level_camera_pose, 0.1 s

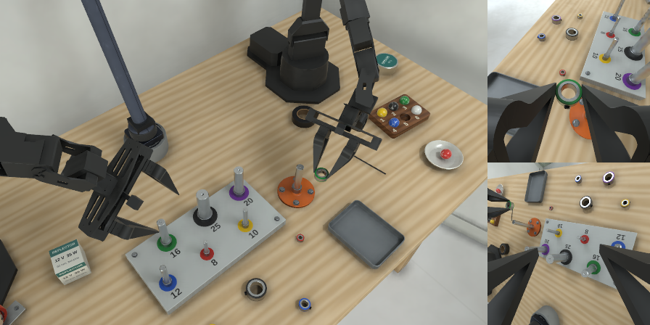R -133 592 370, 58 80 12, -46 44 -77, 66. L 159 686 520, -40 67 -62, -85 -1 53, 27. Camera 807, 0 79 62, 100 0 0
R467648342558580512454544423066 L540671380460567438415499553027

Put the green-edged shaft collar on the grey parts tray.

L547676373467569435410499544023
